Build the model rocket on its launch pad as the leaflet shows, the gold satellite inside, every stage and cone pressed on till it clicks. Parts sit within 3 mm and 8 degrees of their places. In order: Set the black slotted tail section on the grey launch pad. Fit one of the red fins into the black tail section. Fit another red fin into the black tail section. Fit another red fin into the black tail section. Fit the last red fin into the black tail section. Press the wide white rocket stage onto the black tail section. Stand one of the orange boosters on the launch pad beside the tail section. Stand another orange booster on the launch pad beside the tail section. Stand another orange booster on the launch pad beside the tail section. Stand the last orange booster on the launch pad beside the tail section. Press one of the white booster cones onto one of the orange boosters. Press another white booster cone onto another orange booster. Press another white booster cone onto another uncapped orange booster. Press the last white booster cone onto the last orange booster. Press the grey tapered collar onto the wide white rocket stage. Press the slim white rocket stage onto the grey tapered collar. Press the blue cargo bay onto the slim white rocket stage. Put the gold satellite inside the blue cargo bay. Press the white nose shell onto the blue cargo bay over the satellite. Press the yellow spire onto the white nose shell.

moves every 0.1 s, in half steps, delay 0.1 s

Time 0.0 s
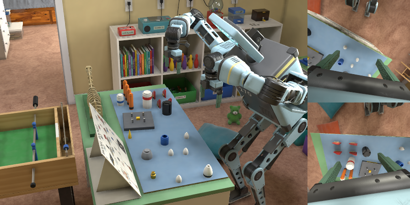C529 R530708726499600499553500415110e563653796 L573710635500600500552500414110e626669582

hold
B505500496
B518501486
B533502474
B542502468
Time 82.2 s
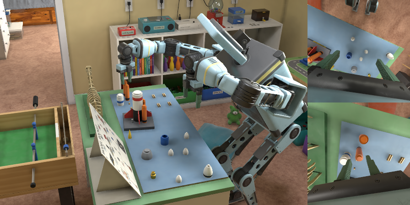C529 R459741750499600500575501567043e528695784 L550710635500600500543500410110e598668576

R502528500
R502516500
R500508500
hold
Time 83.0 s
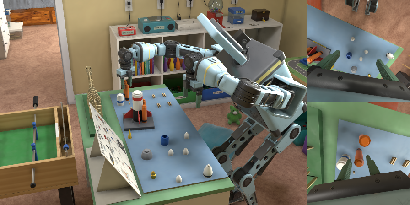C529 R459748750499600500575501567043e529698785 L550710635500600500543500410110e598668576

R500500500500500500471
hold
hold
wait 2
R500478500
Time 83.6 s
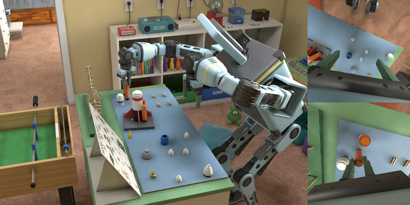C529 R459748750498600500574502567025e529698785 L550710635500600500543500410110e598668576

R500454498
R502430484
R506418468500500498500
R508420447e487464472
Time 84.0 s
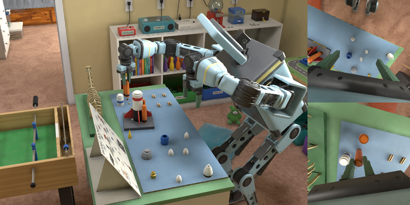C529 R459739749498600499575502567025e529695784 L550710635500600500543500410110e598668576

R512436431
R516460415
R517482405
R518498401
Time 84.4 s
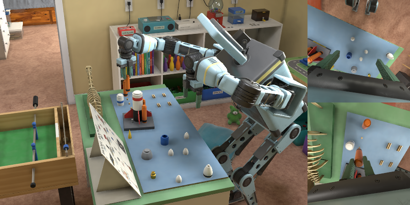C529 R462725734499600500575501567025e525689777 L550710635500600500543500410110e598668576

R518506399e480498451
R518510399e482496448
R518510401e484494446
R515512409500500502500
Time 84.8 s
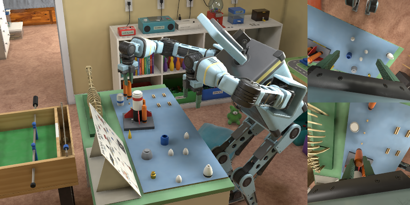C529 R467726712499600500574501567025e521688765 L550711635500600500543500410110e598668576

R514514419
R512520435
R510522451
R505524470
